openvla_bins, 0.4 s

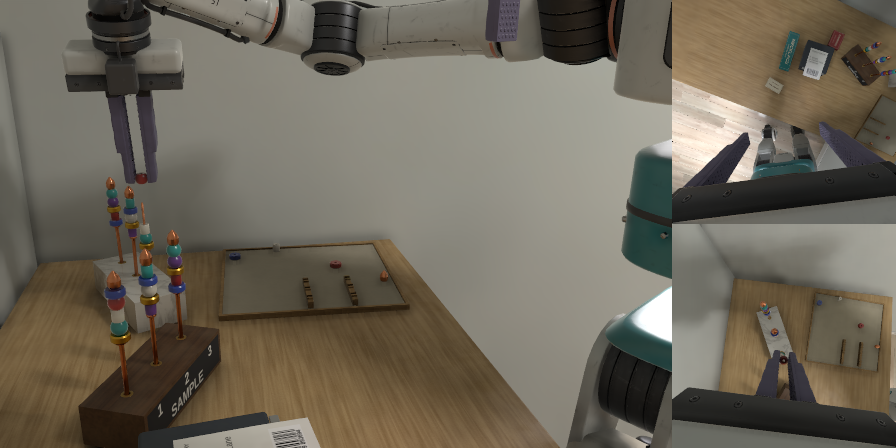R -251 -68 842, -4 83 55, 99 -5 15, 15. L 162 -122 404, 0 95 32, -66 -24 71, 128. Base. Camera 416, 0 -95 -32

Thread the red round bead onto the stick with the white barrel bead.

127 130 128 128 128 128 20 128 128 128 128 128 128 255 128 128 128
